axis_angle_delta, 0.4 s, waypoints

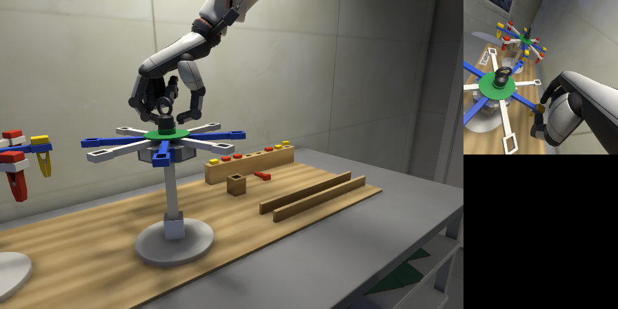R 686 336 215, 1 4 -100, 20 98 4, 15, tips 24 40 154, 25 91 156, 9 63 96, -14 59 84, -31 57 76. Base. Camera 64 407 329, 91 -31 -29, -33 -94 -2

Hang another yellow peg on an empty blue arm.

position: 0.1 -0.2 2.0; rotation: 0.02 0.11 -0.99 0.3; gripper: 1.4; thumb: 0.0 0.1 0.0; index: 0.0 0.1 0.0; middle: 0.0 -0.1 0.9; ring: 0.0 -0.2 0.9; little: 0.1 -0.1 0.6
base: 0.0 0.0 0.0
